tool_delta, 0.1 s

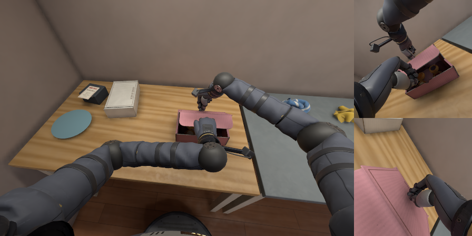R 128 515 489, 5 99 -13, -34 14 93, 0, tips 16 48 122, 24 52 126, 6 49 124, -10 42 60, -21 40 54. L 118 476 321, 4 93 37, -8 38 -92, 0, tips 15 -40 125, 24 -55 126, 7 -53 126, -10 -41 66, -21 -40 59. Base. Head 3 50. Camera 655, 0 77 64, 100 0 0

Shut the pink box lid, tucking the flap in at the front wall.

R500499501t501507496i498491496m500495497r500501499l500500499 L500499515505500500501t500496499i500504500m500503500r500500500l499500500 B500500500
